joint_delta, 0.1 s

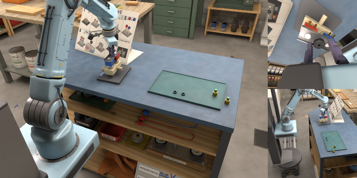R joints -5 30 -1 96 -17 64 31, 574 41 136, -1 0 -100, -70 -71 1, 40. Torso joints 462. Base. Camera -338 -541 675, 72 36 -59, 42 -90 -3

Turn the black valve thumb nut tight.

R541491568518458490263500
